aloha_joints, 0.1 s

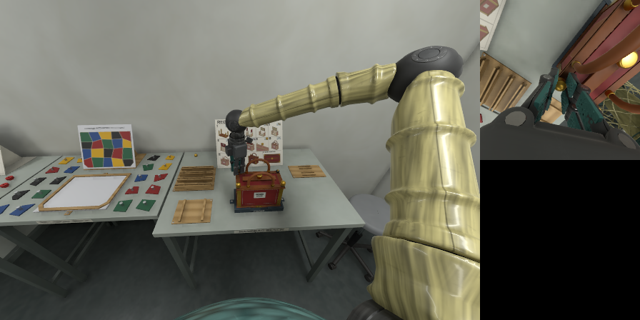R joints 129 38 48 112 -66 -67 138, 686 -161 177, 0 0 -100, -98 -17 0, 17. Torso joints 605. Base. Camera 135 -24 649, 78 -21 -60, -26 -97 0
[2.256, 0.659, 0.843, 1.951, -1.150, -1.164, 2.402, 0.15, 0.605, 0.000, 0.000, 0.000]

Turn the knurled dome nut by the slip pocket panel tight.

[2.258, 0.657, 0.840, 1.949, -1.146, -1.162, 2.425, 0.31, 0.605, 0.000, 0.000, 0.000]
